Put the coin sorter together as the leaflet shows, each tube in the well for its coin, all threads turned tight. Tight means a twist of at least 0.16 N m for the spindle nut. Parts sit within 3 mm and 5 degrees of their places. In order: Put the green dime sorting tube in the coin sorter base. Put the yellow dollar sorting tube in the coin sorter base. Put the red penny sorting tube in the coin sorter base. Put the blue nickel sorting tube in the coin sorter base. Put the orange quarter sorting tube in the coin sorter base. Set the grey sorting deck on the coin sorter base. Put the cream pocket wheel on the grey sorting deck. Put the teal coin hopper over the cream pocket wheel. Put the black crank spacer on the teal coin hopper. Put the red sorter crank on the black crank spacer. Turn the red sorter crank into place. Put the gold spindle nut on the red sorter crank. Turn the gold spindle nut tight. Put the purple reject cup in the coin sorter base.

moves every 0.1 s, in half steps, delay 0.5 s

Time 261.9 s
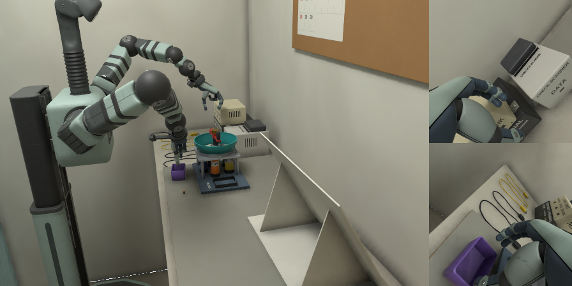C521 R460638569500600500497500600058t512504604i520574605m505575605r492534555e459553484 L493610646500600500402500483045t512490605i520432605m506432605r491466555e407543665

R498528500
R498526500
R498516500
hold
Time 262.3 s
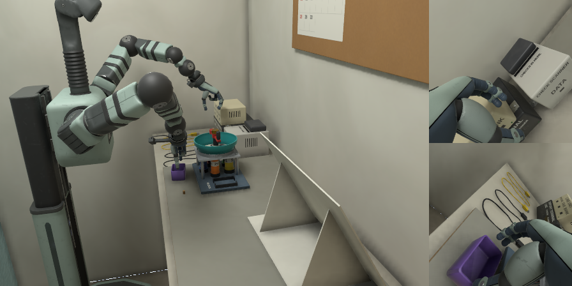C521 R460642569500600500497500600070t512498604i520581605m505581605r492534555e461555485 L493610646500600500402500483045t512490605i520432605m506432605r491466555e407543665

hold
Rt500503500i500497500m500498500
Rt500506500i500494500m500495500
Rt500509500i500491500m500492500
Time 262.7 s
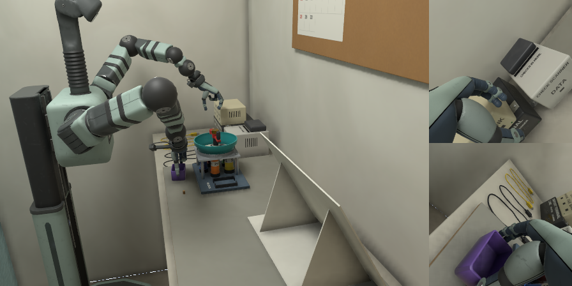C521 R460647569500600500498500600081t512492604i520586605m505586605r492534555e462558486 L493610646500600500402500483045t512490605i520432605m506432605r491466555e407543665

Rt500510500i500494500m500490500
Rt500503500i500498500m500495500
Rt500504501i500497501m500499500
Rt500510501i500495501m500497500r500500499
Rt500516501i500492501m500495500r500500497
R498496498t501517500i500491500m500493499
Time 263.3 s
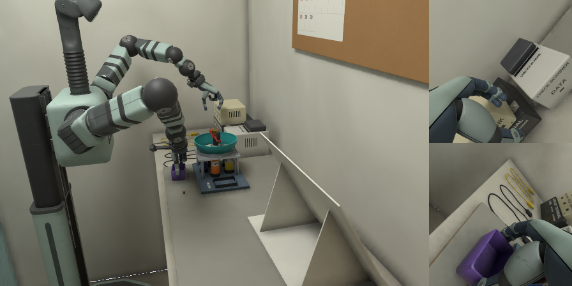C521 R460647569500600500498500600068t513499604i520579605m505580605r492534555e462558486 L493610646500600500402500483045t512490605i520432605m506432605r491466555e407543665

R500470498500502500500
R505438495500508500500r500500498
R511416482500520500500m499493500r500500498e458454462
R516406468500530500500i499492501r500500498e446454446
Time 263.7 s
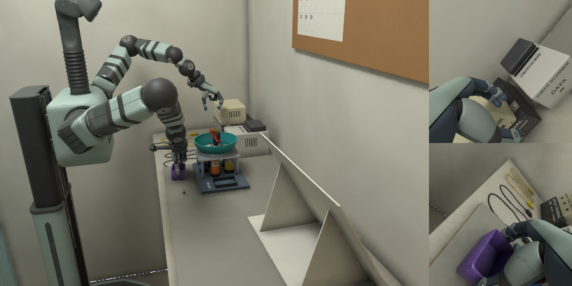C521 R460647569500600500498500600066t512500605i520578605m506579605r492534554e462558486 L493610646500600500402500483045t512490605i520432605m506432605r491466555e407543665

R517404458500534500500
R517404458500536500500m500493500r500500498
R519404461500536500500
R519404461500536500500
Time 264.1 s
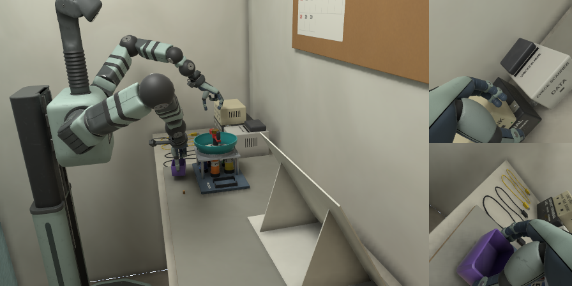C521 R461635567500600500505500600065t512501605i520578605m506579605r492534551e457551482 L493610646500600500402500483045t512490605i520432605m506432605r491466555e407543665

R519404459500536500500r500501499
R519404459500534500500e454486474
R517404460500534500500e473500477
R519408461500536500500e488504488
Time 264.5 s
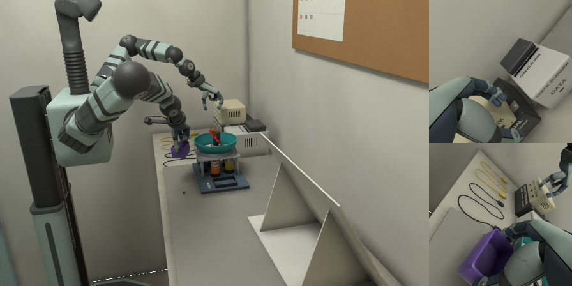C521 R465617559500600500528500596065t512501605i520579605m505579605r492534549e443542471 L493610646500600500402500483045t512490605i520432605m506432605r491466555e407543666

R525422464498536500500r500501499e492496501
R530438469498536500500e496488511
R534462478500536500500e505488517
R539486484500536500500e512488522
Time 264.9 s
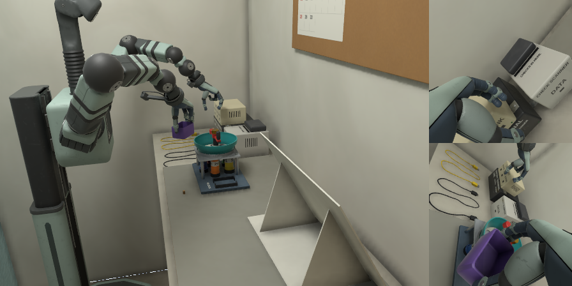C521 R470596551500600500553500585065t513501605i520579605m505579605r492534548e432539464 L493610646500600500402500483045t512490605i520432605m506432605r491466555e407543666

R548514490498536500500
R556536495498536500500
R560556504500536498500
R561572509500536498500
